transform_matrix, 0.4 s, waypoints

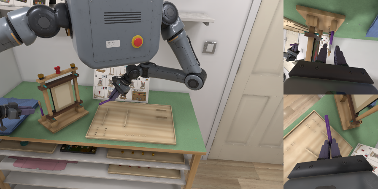R 189 -36 978, 18 55 -82, 86 32 40, 11. L 311 410 929, 41 -81 -41, 89 45 0, 26. Base. Camera -728 248 1593, 75 -40 -52, -44 -90 5
right matrix: -0.480 0.860 0.175 0.189 0.773 0.319 0.549 -0.036 0.416 0.399 -0.817 0.978; gripper: 0.011
left matrix: -0.182 0.893 0.413 0.311 0.370 0.451 -0.812 0.410 -0.911 0.005 -0.412 0.929; gripper: 0.026
base: 0.000 0.000 0.000

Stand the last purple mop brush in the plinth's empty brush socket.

right matrix: -0.815 0.558 0.153 0.271 0.517 0.582 0.628 -0.047 0.261 0.591 -0.763 1.006; gripper: 0.000
left matrix: -0.182 0.893 0.412 0.311 0.370 0.451 -0.812 0.410 -0.911 0.005 -0.412 0.929
